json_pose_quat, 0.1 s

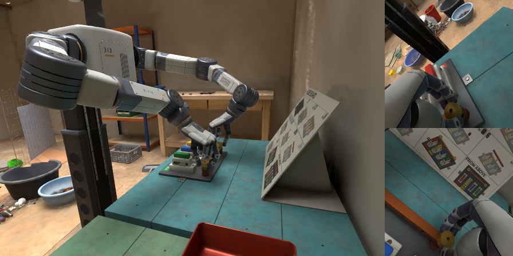R 515 -86 856, 0 0 -100, 99 13 0, 18, tips 13 30 124, 24 63 125, 6 64 126, -10 42 56, -22 42 51. L 511 112 856, 0 -1 -100, 100 1 0, 19, tips 19 -30 125, 24 -64 126, 6 -63 125, -10 -42 56, -22 -41 51. Base. Camera 734 -684 1138, -38 89 -25, 92 38 -5
{"right": {"position": [0.515, -0.086, 0.856], "rotation": [0.003, -0.661, -0.750, 0.000], "gripper": 0.018, "thumb": [0.013, 0.030, 0.124], "index": [0.024, 0.063, 0.125], "middle": [0.006, 0.064, 0.126], "ring": [-0.010, 0.042, 0.056], "little": [-0.022, 0.042, 0.051]}, "left": {"position": [0.511, 0.112, 0.856], "rotation": [0.004, 0.704, 0.710, -0.001], "gripper": 0.019, "thumb": [0.019, -0.030, 0.125], "index": [0.024, -0.064, 0.126], "middle": [0.006, -0.063, 0.125], "ring": [-0.010, -0.042, 0.056], "little": [-0.022, -0.041, 0.051]}, "base": [0.000, 0.000, 0.000]}

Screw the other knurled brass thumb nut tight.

{"right": {"position": [0.515, -0.087, 0.856], "rotation": [0.001, -0.697, -0.717, 0.000], "gripper": 0.004, "thumb": [0.018, 0.061, 0.112], "index": [0.022, 0.049, 0.120], "middle": [0.005, 0.049, 0.119], "ring": [-0.011, 0.043, 0.056], "little": [-0.021, 0.041, 0.052]}, "left": {"position": [0.512, 0.113, 0.856], "rotation": [0.004, 0.734, 0.679, -0.002], "gripper": 0.004, "thumb": [0.016, -0.062, 0.111], "index": [0.021, -0.047, 0.120], "middle": [0.005, -0.050, 0.119], "ring": [-0.011, -0.043, 0.056], "little": [-0.022, -0.042, 0.051]}}
